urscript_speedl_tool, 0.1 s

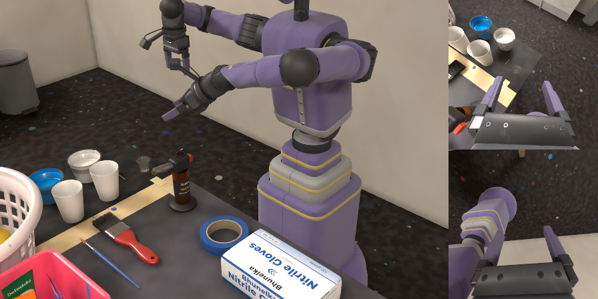R -159 576 1415, 0 100 0, -70 0 72, 68. L -155 599 1184, -78 58 24, 29 0 96, 68. Camera 792, -2 52 85, 100 4 0

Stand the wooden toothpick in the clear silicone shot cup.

speedl(in_tool([0.005, 0.003, 0.095, 0.00, 0.00, 0.00]), a=5) # right
rq_move(0) # right
speedl(in_tool([-0.074, 0.000, 0.055, 0.00, 0.00, 0.00]), a=5) # left
rq_move(0) # left
